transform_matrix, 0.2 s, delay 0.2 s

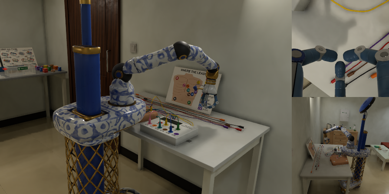R 499 -290 124, -17 -4 -98, 96 23 -18, 12, tips 0 -14 132, 12 7 133, -12 7 133. Base. Camera -835 -1047 614, 69 67 -28, 70 -71 3
matrix: -0.236 0.956 -0.174 0.499 0.972 0.232 -0.042 -0.290 0.000 -0.179 -0.984 0.124; gripper: 0.012; thumb: 0.000 -0.014 0.132; index: 0.012 0.007 0.133; middle: -0.012 0.007 0.133
base: 0.000 0.000 0.000

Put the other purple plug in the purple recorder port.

matrix: -0.676 0.719 -0.163 0.530 0.737 0.657 -0.155 -0.317 -0.004 -0.225 -0.974 0.098; index: 0.012 0.007 0.132
